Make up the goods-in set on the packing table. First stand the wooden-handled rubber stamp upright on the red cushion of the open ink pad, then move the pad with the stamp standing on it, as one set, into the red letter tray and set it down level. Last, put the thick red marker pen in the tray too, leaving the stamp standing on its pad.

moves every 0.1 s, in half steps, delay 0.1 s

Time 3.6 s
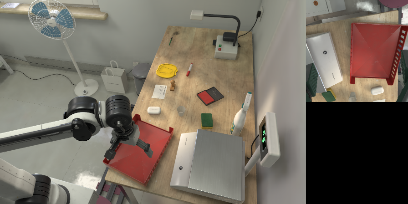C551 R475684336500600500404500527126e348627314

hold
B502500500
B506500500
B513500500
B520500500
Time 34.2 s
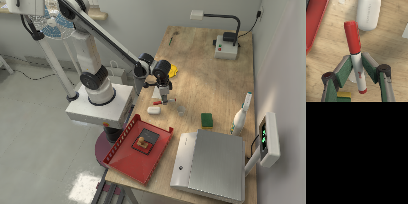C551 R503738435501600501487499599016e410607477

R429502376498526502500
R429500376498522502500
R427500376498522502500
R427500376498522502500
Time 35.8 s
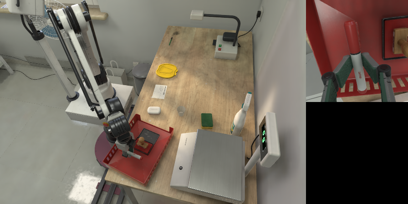C551 R459747363500600500545500589016e415612451

R499520496500506500500
hold
hold
R500500500
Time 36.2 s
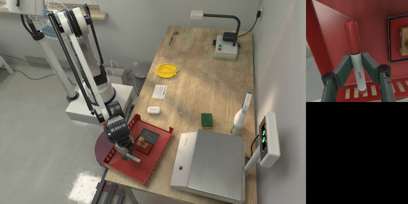C551 R459750362500600500547500588016e416613449

hold
R500506500
R500520500
R500544500
R500566500
R500576500
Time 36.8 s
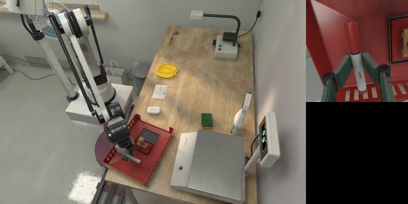C551 R459754362500600500547500588016e418615445

R500570500
R500556500
R500542500
R500528500
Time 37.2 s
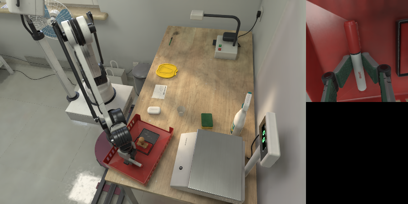C551 R459765362500600500547500588016e422619437

hold
hold
hold
hold
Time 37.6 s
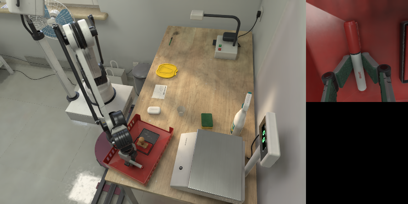C551 R459768362500600500547500588016e422620436

R500500500500500500519
hold
hold
hold
hold
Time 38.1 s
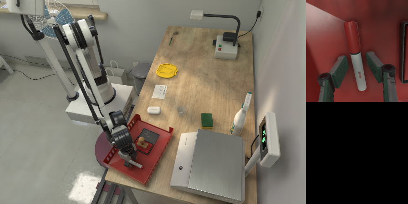C551 R459768362500600500547500588036e422620436

hold
R500492500
R500476500
R500450500
R500418502
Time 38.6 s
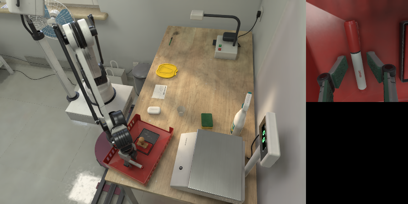C551 R459766362500600500547500588036e421618438

R500392500500500500513
R500376500
R500370500500500500540
R500372500
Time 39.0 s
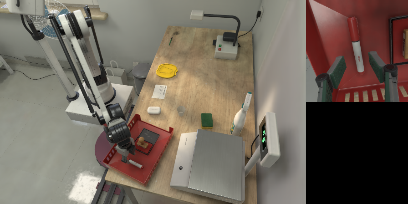C551 R459748362500600501547499588054e415612451

R500388500498500500529
R500412500
R500442500
R500468500
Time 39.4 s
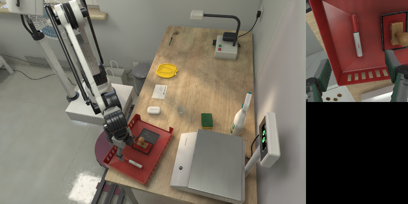C551 R459730362500600500547500588090e410609461

hold
hold
R500500500
hold
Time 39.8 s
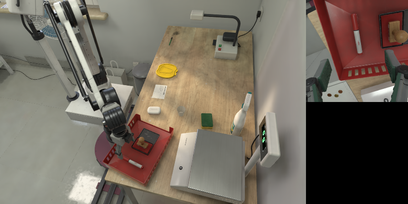C551 R459728362500600500547500588090e409609462

hold
hold
hold
hold
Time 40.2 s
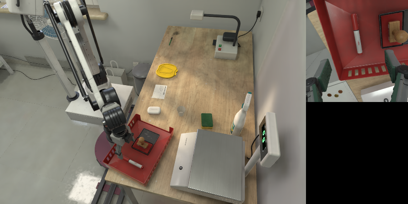C551 R459728362500600500547500588090e409609462

hold
hold
hold
hold
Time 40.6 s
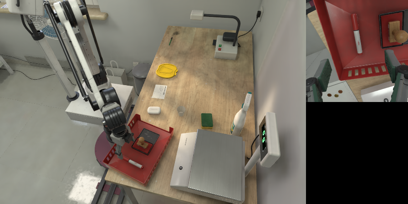C551 R459728362500600500547500588090e409609462

done
